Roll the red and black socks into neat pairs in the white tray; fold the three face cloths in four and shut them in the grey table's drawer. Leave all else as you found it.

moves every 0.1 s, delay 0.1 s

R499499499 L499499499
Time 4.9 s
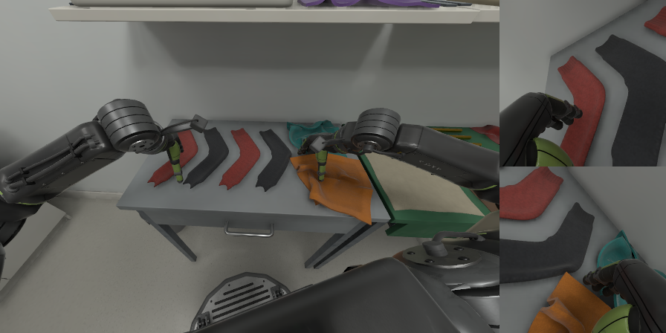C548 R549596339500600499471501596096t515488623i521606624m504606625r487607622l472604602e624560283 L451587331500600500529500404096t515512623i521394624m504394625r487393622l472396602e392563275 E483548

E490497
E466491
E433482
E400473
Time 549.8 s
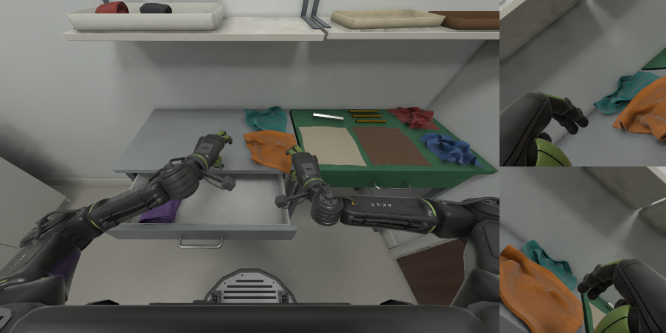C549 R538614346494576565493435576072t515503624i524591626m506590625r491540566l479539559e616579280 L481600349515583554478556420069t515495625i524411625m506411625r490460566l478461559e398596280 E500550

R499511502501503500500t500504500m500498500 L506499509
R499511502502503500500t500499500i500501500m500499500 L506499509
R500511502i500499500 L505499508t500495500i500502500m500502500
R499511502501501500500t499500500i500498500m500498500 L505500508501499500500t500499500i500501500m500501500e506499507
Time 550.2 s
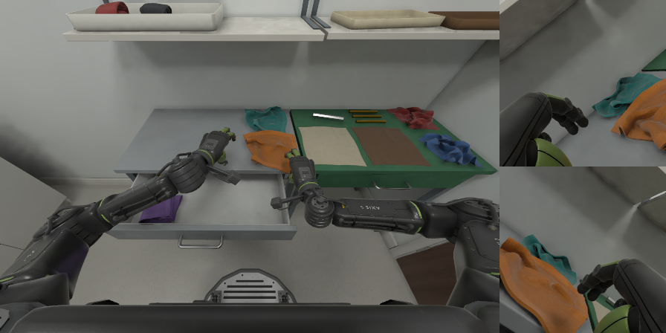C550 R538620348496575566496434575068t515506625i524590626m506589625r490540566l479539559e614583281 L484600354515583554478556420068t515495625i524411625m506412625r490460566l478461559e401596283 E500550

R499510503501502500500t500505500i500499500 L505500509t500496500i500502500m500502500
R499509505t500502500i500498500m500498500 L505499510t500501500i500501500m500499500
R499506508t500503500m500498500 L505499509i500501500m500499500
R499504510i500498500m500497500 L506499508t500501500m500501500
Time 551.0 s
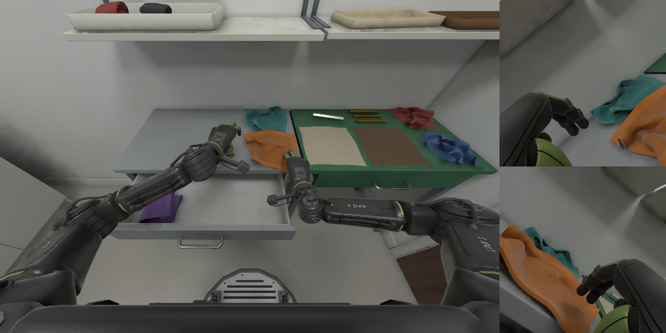C550 R537626355498574567497433574055t515514625i523584626m506583625r490540565l479539559e610585283 L489601362514582555478557421065t515493625i524413625m506413625r490460566l478461559e407596288 E500550

R499498500i500496500r500500501l500500501 L505500509501500499500t500495500i500503500m500503500
R499497498t500502500i500499500m500499500 L505499508t500499500i500501500m500501500
R500497497t500508499i500497500m500497499r500500498l500500498 L505500508t500496500i500502500m500502500
R500497497t500504500i500495500m500495500r499500500l500500499 L505500509t500501500i500499500m500499500
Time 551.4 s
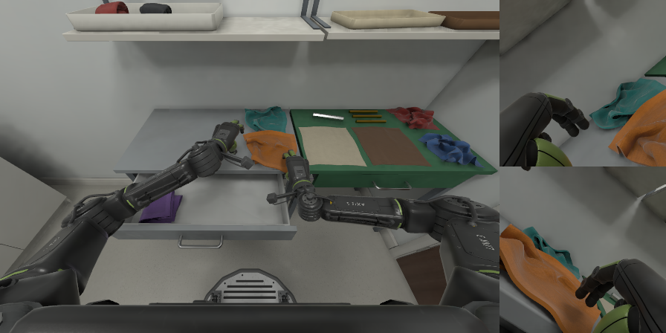C550 R537625355498574567497433574051t515515625i523581626m506580625r490540566l479539560e610584283 L491601366515582556479558421061t515491625i524415625m506415625r490460566l478461559e411596290 E500550

R500497498t500503500r500500501 L505501509i500499500m501500500
R500497498t500502500i500495499m500496500r500500501 L505501509i500501500m500501500
R500497497t500501500i500499500m500499500 L505502509i500501500m500501500
R500497497t500506499i500497499m500498499r500500499 L505502508t500499500
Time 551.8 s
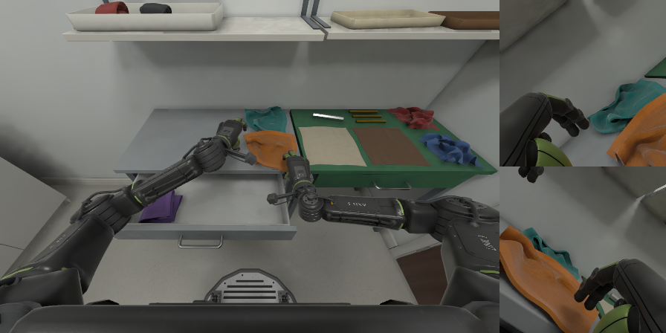C550 R537624354498574567497433574040t515520624i523575625m506575625r490540566l478539559e611584283 L493602370515582556479558421061t515491625i524415625m507415625r490460566l478461559e414596291 E500550

R500497497t500503500i500496500m500496500r500501500l501500501 L505502508
R499497498t500504500m500495500r500500501 L505502508t500499500
R499497498t500502501i500497501r500500501 L505502509501500500500i500501500
R499497497t500503500i500496500m500496500 L505502509
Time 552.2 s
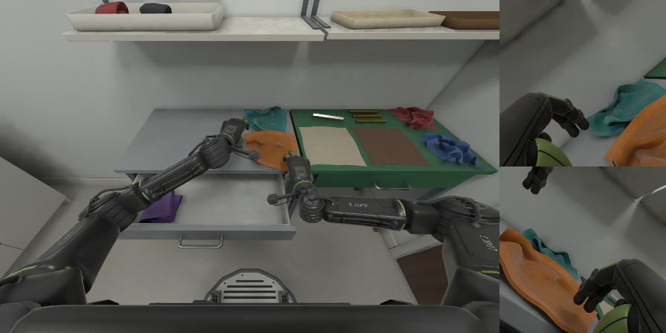C550 R537624353498574567497433574033t515524624i523572625m506571625r490540566l479539560e611584283 L495603374515582556479558421060t515491625i524415625m506415625r490460566l478461559e417597293 E500550

Rt500504500i500496500m500496500 L505503508t500495500i500503500m500503500
R500498498t500505500i500495500m500496500 L504503508t500499500i500501500m500501500e505498505
R500498498i500496500m500496500 L505503508t500496500i500502500m500502500
R500497497t500504500i500495500m500496500 L504503508t500501500i500499500m500500499
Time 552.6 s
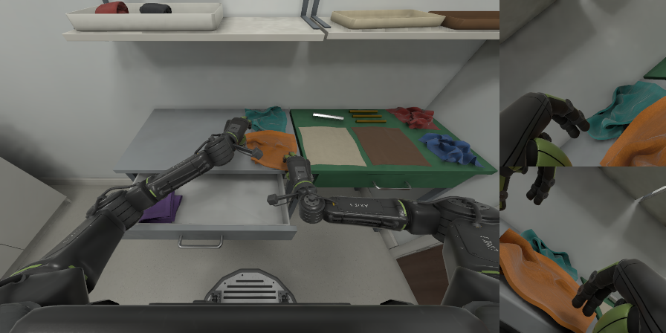C550 R537623353498574567497433574023t515528624i523567625m506566625r490540567l479539560e611584282 L498605379515581556479558421056t515488625i524417625m506417625r490460566l478461559e420596295 E500550

Rt500501500i500497500m500498500 L504504508i500499500m500501500
R500498498t500504499m500499500r500500499l500500499 L504504508i501500500
R499498498t500503500i500497500m500497500 L505504508i500501500
R499498497t500502500i500499500m500499500 L504504508501500500500
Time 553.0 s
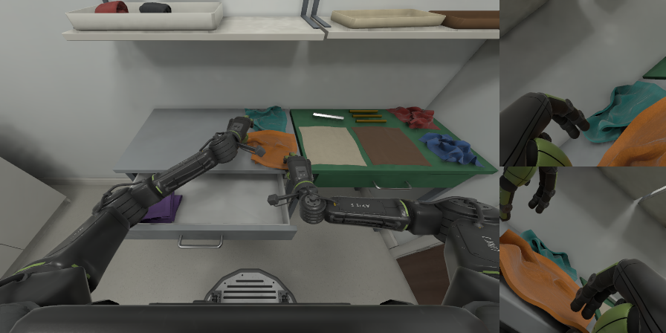C550 R537622352498574567497433574017t516531624i523563625m506563625r490540566l479539559e611584282 L500607382515581556479558421056t515489625i524417625m506418625r490460566l478461559e423596296 E500550

Rt500506499i500496499m500497499r500500498l500500499 L504505507
R500499498t499504500i500495500m500495500r500500501l500500501 L504506506
R500498497m500496500r500500501l500500501 L504507506
Rt500502501i500496501m500496501 L503508505
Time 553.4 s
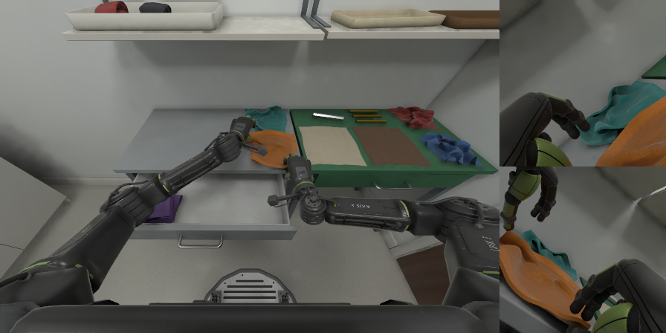C550 R537622351498574567497433574006t515536624i523558625m506558625r490540566l479539560e612584282 L502610386515581557479559422056t515489625i524418625m506418625r490460566l478461559e426597297 E500550

Rt500503500i500495500m500496500 L502508504
Rt500504500i500494500m500495500 L501509504
Rt500505500i500493499m500495500 L501509503
Rt500505500i500493499m500495500 L501510501
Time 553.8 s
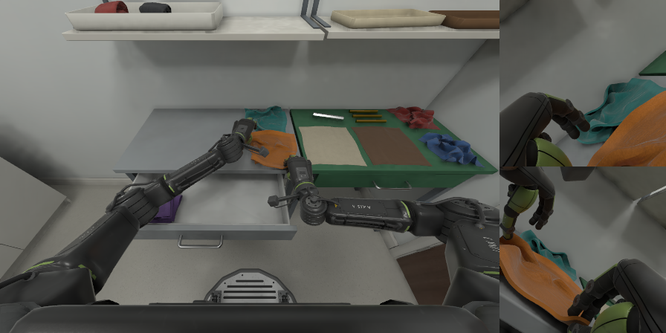C550 R537622351498574567497433574001t515538625i524554626m506554625r490540566l479539560e612584282 L503614388515581557479559422056t515489625i524418625m506418625r490460566l478461559e428598296 E500550

Rt500507499i500493498m500494499 L500510500
Rt500503499m500493499 L500510499
Rt501510497i498495498m500495497r500500499l500500499 L499506499
Rt502516495i497494498m499493496r500500497l500500498
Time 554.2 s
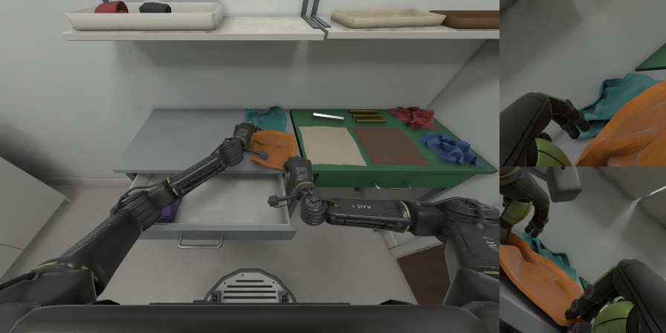C550 R537622351498574567497433574000t514537626i525550625m506551627r490540566l479539560e612584282 L504618389515581557479559422055t515487624i524418625m506418625r490460566l478461559e430600295 E500550

Rt503521493i497492497m499492495l501500497
Rr500500497 Lt500503500
Ri497492497r500500497l501501497
Rm499491495r500500497 L496501499t500504500e496498500
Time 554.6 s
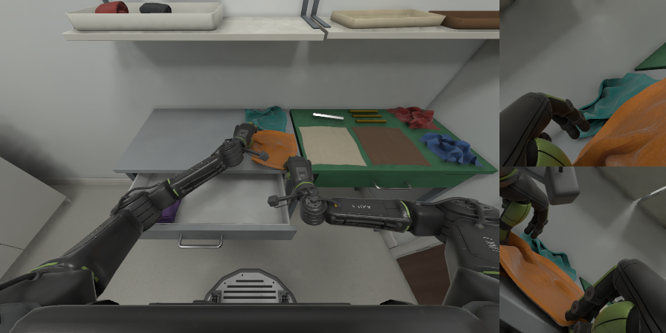C549 R537622351497574567497433574000t513540625i525549625m506552626r490540563l479539557e612584282 L504618389515581557479559422054t515487624i524418625m506418625r490460566l478461559e430600296 E500550

R500499499500499500500r500500497l500500498 L492501499e493498499
R500499499500498500500i497492497r500500497l500500498 L489501498t500505500e492500497
R500498499500498500500l500500498 L489501497t499506500e492501497
R499498499500498500500r500501497l500501498 L490501497e492501497
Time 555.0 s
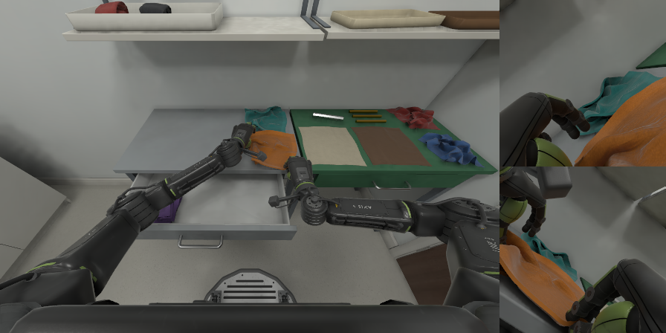C550 R538622351496574567496433574000t513540625i524549625m506552626r490540559l479540554e612583281 L501618388515581557479559422054t516486624i524418625m506418625r490460566l478461559e426600295 E500550

R500499499500497499500l500501498 L490502497t498506500e492500497
R500499499500497499500 L490502497t498507500
R500499499500497500500r499501499l500501499 L490502497
R500499499500497500500l500501499 L489502497
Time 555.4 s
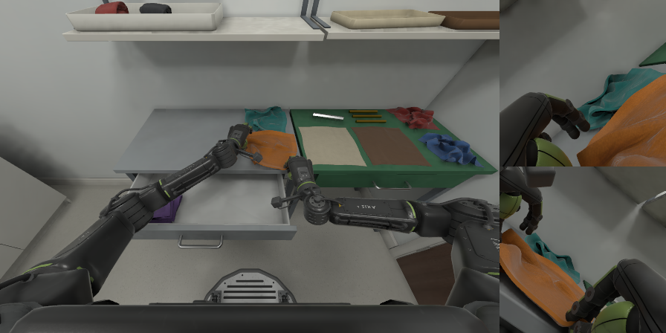C549 R538622351494574567493433574000t513540625i524549625m506552626r490541557l478541552e614582280 L498618387515581557479559422054t516487624i524418625m506418625r490460566l478461559e423600294 E500550

R500498499500497500500r500501499 L489502496t498508500
R500498499500497500500r500502499 L489502496
R500499499500497500500 L490502496
R500499499500497500500 L490502496t497508500
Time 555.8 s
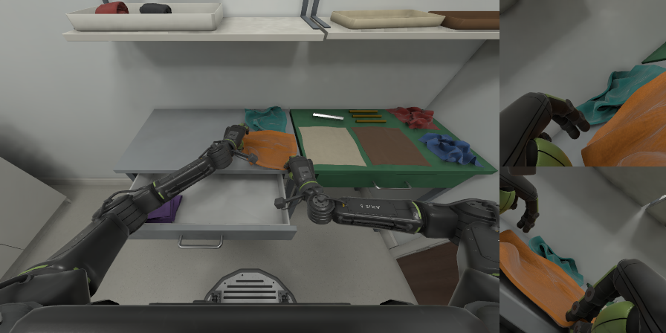C549 R538622351491575566490433574000t513540625i524549625m506552626r490543556l478542551e616580279 L494618386515581557479559422055t516487624i524418625m506418625r490460566l478461559e420600292 E500550

R500498499500497500500 L490502496
R500498499500497500500 L490502496t497509500
R500499499501497500500 L490502495t498508499
R500499499501497500500 L490503495
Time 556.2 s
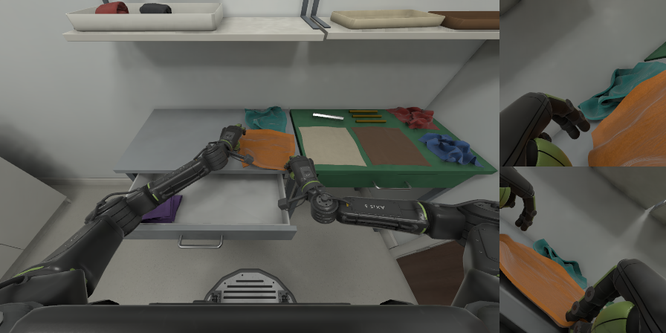C549 R538621351488574566486433573000t513540625i524549625m506552626r490543556l478542551e617579278 L490618384515581557479559422056t515489625i524418625m506418625r490460566l478461559e416600291 E500550

R500499499500497500500 L490503495t498508499
R500498499500497500500 L490502495t498508500
R500498500500498500500 L490502494
R500499500500498500500 L490502494
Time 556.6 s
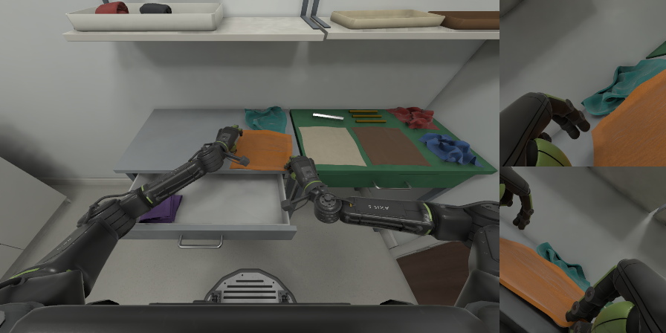C549 R538621350485574565484433572000t513540625i524549625m506552626r490543556l478542551e618578277 L487618383515581557479559422057t515489624i524418625m506418625r490460566l478461559e413600289 E500550

L491503495
R500499499500499500500 L493503496t499507500
hold
hold
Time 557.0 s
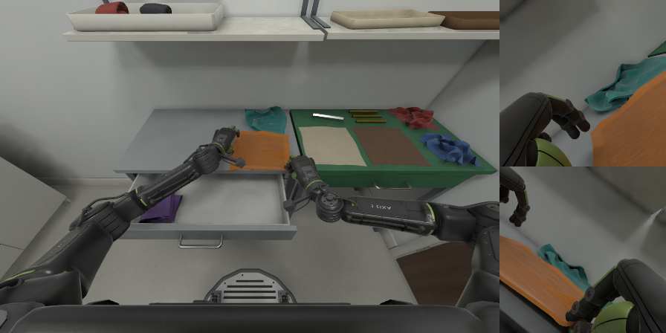C549 R538621351484574565482433572000t513540625i524549625m506552626r490543556l478542551e619578276 L485618381515581557479559422057t515489624i524418625m506418625r490460566l478461559e411600287 E500550

Lt499507500
hold
R499499498 L499503497
R499499496500499500500 L499503495t499507500
R499499495 L499503492t499507500
R500499495500499500500 L499502491
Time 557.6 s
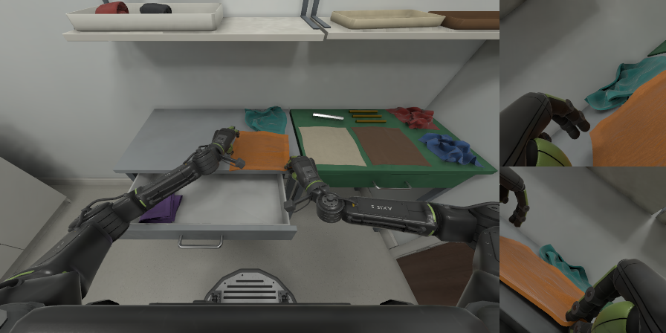C549 R538621350483574565482433572000t513540625i524549625m506552626r490543556l478542551e619578275 L485618380515581557479559422056t514488624i524418625m506418625r490460566l478461559e411600287 E500550

R500499495500498499500 L499502491
R499499494 L499502491t500508500
R499498495500499500500 L499502491e496500497
R500499496500499500500 L499502492t501508500
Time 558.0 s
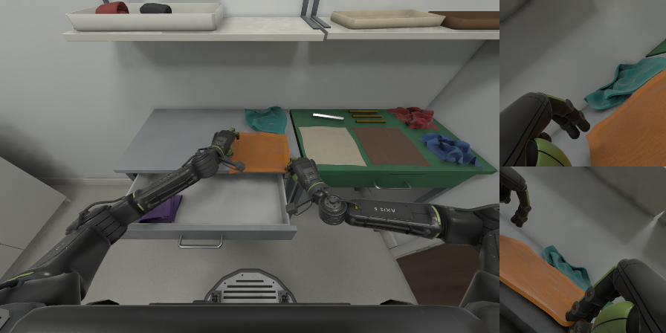C549 R538621348482574564480433572000t513540625i524549625m506552626r490543556l478542551e620577274 L485618377515581557479559422056t514489624i524418625m506418625r490460566l478461559e409601285 E500550

hold
R499499498
hold
Lt502507500
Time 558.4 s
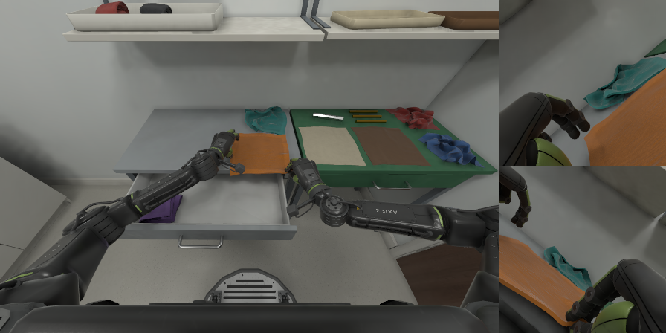C549 R538621347482574564479433572000t513540625i524549625m506552626r490543556l478542551e621577274 L485618376515581557479559422056t514489624i524418625m506418625r490460566l478461559e409600285 E500550

L499502498i500499500m500499500
L499497498
L500491497501500499500t502508500m500498500
L500487494502500499500i500499500m500499500
L499488490502500499500t500501500m500499500
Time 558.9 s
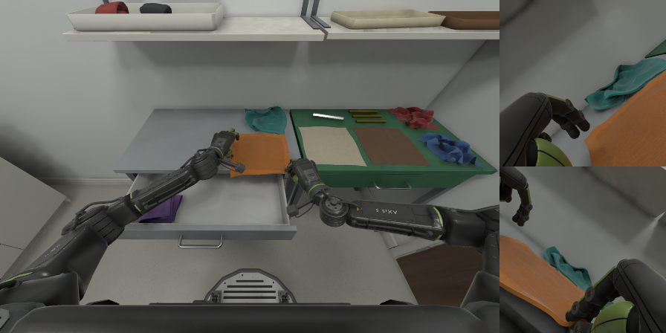C550 R538621347482575564479433572000t513540625i524549625m506552626r490543556l478542551e621577274 L485615375516580558479560423064t516496625i524417625m506416625r490460566l478461559e408600285 E500550

L499491486502500500500t499496500
L499495484502500500500t499499500i500501500m500501500
L499497484t499495500i500502500m500502500
L499498484501500499500t500499500i500499500m500500499
